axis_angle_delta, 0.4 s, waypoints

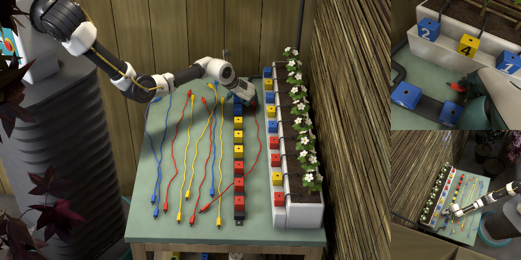R 570 -410 25, 20 30 -93, 62 -78 -12, 69, tips 15 -10 124, 15 104 124, 6 44 75, -10 41 66, -21 39 60. Base. Camera -715 -1370 1242, 55 52 -65, 66 -75 -4

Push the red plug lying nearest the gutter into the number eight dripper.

position: -0.5 0.6 0.4; rotation: 0.81 0.34 -0.47 0.1; gripper: 6.9; thumb: 0.0 0.0 0.0; index: 0.0 -0.1 0.1; middle: 0.0 0.0 0.0; ring: 0.0 0.0 0.0; little: 0.0 0.0 0.0
base: 0.0 0.0 0.0
